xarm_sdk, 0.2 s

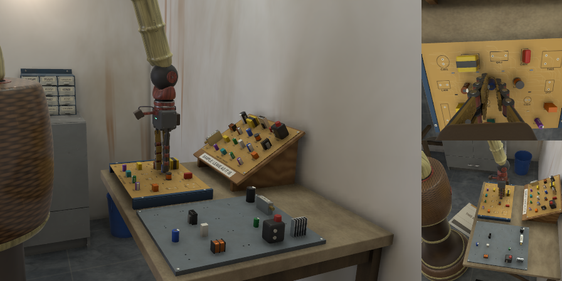R 553 -21 47, 0 -1 -100, -31 -95 0, 13. Camera -152 -984 412, 67 71 -23, 73 -68 4
arm.set_servo_cartesian([553.2, -21.3, 47.4, 179.7, -0.2, -17.8])
arm.set_gripper_position(87)

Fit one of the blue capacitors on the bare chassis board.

arm.set_servo_cartesian([553.3, -23.0, 47.1, 179.8, -0.2, -17.8])
arm.set_gripper_position(49)
